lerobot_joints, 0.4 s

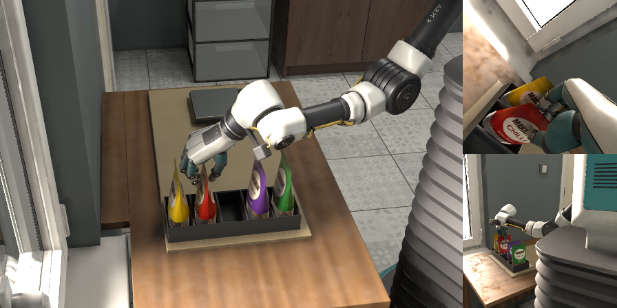R joints 34 3 65 -22 -66 20, 604 -334 143, -9 -22 -97, 93 -37 -1, 15, tips 15 31 125, 22 62 126, 4 60 124, -12 60 122, -28 59 110. Torso joints 339. Base. Camera 1182 538 991, -48 -64 -60, -81 58 2
{"j1.pos": 33.6, "j2.pos": 3.2, "j3.pos": 65.3, "j4.pos": -22.3, "j5.pos": -66.3, "j6.pos": 19.7, "grip.pos": 16, "thumb_x.pos": 15.1, "thumb_y.pos": 30.9, "thumb_z.pos": 124.6, "index_x.pos": 21.7, "index_y.pos": 62.3, "index_z.pos": 125.9, "middle_x.pos": 3.8, "middle_y.pos": 60.4, "middle_z.pos": 124.0, "ring_x.pos": -12.3, "ring_y.pos": 60.0, "ring_z.pos": 122.1, "little_x.pos": -28.4, "little_y.pos": 59.3, "little_z.pos": 109.5, "t1.pos": 339.3, "forward.pos": 0.0, "left.pos": 0.0, "turn_left.pos": 0.0}

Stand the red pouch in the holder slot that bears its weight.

{"j1.pos": 34.1, "j2.pos": 3.5, "j3.pos": 72.2, "j4.pos": -20.7, "j5.pos": -73.0, "j6.pos": 16.2, "grip.pos": 60, "thumb_x.pos": 15.1, "thumb_y.pos": 10.2, "thumb_z.pos": 124.2, "index_x.pos": 20.7, "index_y.pos": 83.1, "index_z.pos": 125.7, "middle_x.pos": 3.8, "middle_y.pos": 82.0, "middle_z.pos": 125.1, "ring_x.pos": -12.3, "ring_y.pos": 83.9, "ring_z.pos": 121.2, "little_x.pos": -27.4, "little_y.pos": 84.9, "little_z.pos": 109.3, "t1.pos": 339.3, "forward.pos": 0.0, "left.pos": -0.1, "turn_left.pos": 0.0}
